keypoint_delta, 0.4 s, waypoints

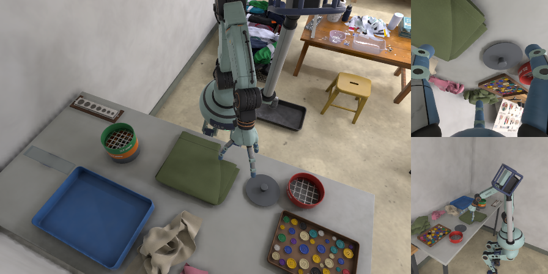R 142 831 477, 2 92 -39, 97 -11 -21, 142, tips 0 -87 144, 76 44 143, -75 43 144. Base. Camera 968, 0 82 58, 100 0 0

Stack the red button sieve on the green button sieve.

R630514459529496450525504561t500499500i500500500m500500500
